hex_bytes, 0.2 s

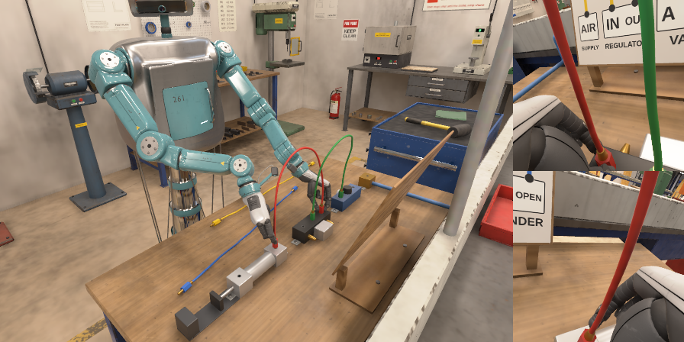R 37 569 734, 39 92 0, -1 0 -100, 8, tips 8 32 123, 17 65 125, 7 45 63. L 209 591 917, 4 91 -40, -99 0 -11, 0, tips 15 -38 122, 17 -61 125, 7 -45 62. Base. Camera 653, -1 44 90, 100 2 0

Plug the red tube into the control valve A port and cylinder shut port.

80D7FD7C8800800800E908287F48077ED7F68008007FE82F800800800800800800FFF800800800800800800800800800800800800
